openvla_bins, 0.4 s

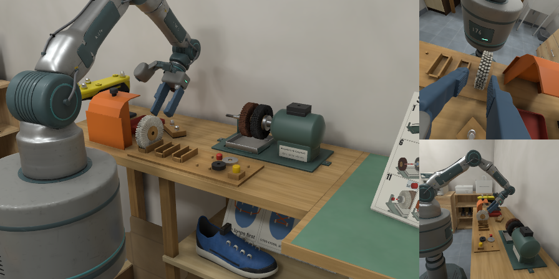R -175 -93 1502, -39 88 -28, -82 -19 55, 41. Base. Camera 569, -3 -93 -37

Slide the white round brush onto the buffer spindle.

120 149 121 128 127 126 116 128 128 128
